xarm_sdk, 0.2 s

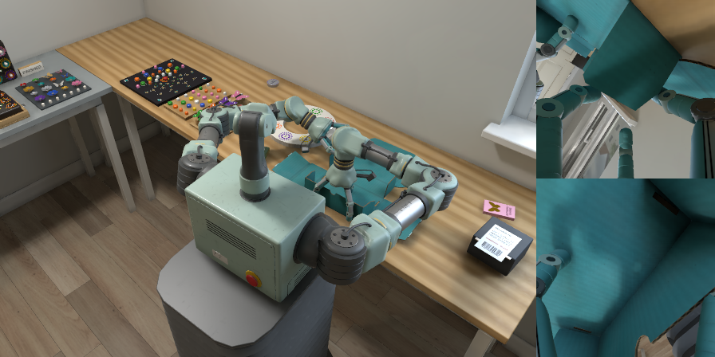R 409 -5 20, -6 0 -100, -100 2 6, 135, tips 0 -76 146, 65 38 147, -65 38 146. L 597 80 79, 12 -91 -39, 37 41 -83, 64, tips 0 40 147, 35 -20 147, -35 -20 147. Base. Camera -520 -487 1032, 58 48 -66, 62 -78 -3
right.set_servo_cartesian([408.5, -4.8, 20.0, 176.6, 0.0, -91.0])
right.set_gripper_position(805)
right.move_thumb(0.0, -75.5, 146.1)
right.move_index(65.1, 38.0, 146.7)
right.move_middle(-64.8, 37.7, 146.4)
left.set_servo_cartesian([597.5, 79.9, 78.9, -115.2, 22.9, 177.0])
left.set_gripper_position(386)
left.move_thumb(0.0, 40.3, 146.7)
left.move_index(35.3, -20.0, 147.0)
left.move_middle(-34.7, -19.7, 146.9)
base.move(0.0, 0.0, 0.0)

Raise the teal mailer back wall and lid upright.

right.set_servo_cartesian([409.1, -5.4, 14.1, 174.8, 0.2, -90.6])
right.set_gripper_position(788)
right.move_thumb(0.0, -75.0, 146.4)
right.move_index(63.2, 35.8, 147.9)
right.move_middle(-65.3, 37.5, 147.2)
left.set_servo_cartesian([602.8, 80.4, 67.5, -115.0, 20.1, 179.9])
left.set_gripper_position(388)
left.move_index(34.9, -20.0, 147.0)
left.move_middle(-35.0, -19.8, 147.0)
